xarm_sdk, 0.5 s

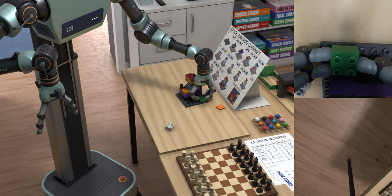R 350 -359 325, 0 0 -100, 0 100 0, 126, tips 0 -75 146, 12 74 147, -12 74 147. L 439 435 29, 0 -1 -100, -51 -86 1, 26, tips 0 23 129, 12 -20 130, -12 -20 130. Base. Camera 1311 -993 1107, -55 64 -54, 77 64 -3
right.set_servo_cartesian([349.9, -359.0, 325.4, 179.9, -0.1, -180.0])
right.set_gripper_position(850)
right.move_thumb(0.0, -74.9, 145.6)
right.move_index(11.5, 73.7, 146.7)
right.move_middle(-11.5, 73.7, 146.7)
left.set_servo_cartesian([439.2, 435.2, 29.4, 179.6, -0.5, -30.6])
left.set_gripper_position(173)
left.move_thumb(0.0, 23.2, 129.1)
left.move_index(11.5, -19.7, 130.0)
left.move_middle(-11.5, -19.6, 129.9)
base.move(0.0, 0.0, 0.0)

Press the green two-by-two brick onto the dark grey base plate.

right.set_servo_cartesian([349.1, -360.0, 325.3, 179.9, -0.1, -180.0])
right.move_index(11.5, 73.6, 146.8)
right.move_middle(-11.5, 73.6, 146.8)
left.set_servo_cartesian([439.5, 434.1, 15.4, 179.7, -0.5, -30.6])
left.set_gripper_position(73)
left.move_thumb(0.0, 8.8, 122.0)
left.move_index(11.5, -7.9, 124.3)
left.move_middle(-11.5, -7.6, 124.7)
base.move(0.0, 0.1, 0.0)
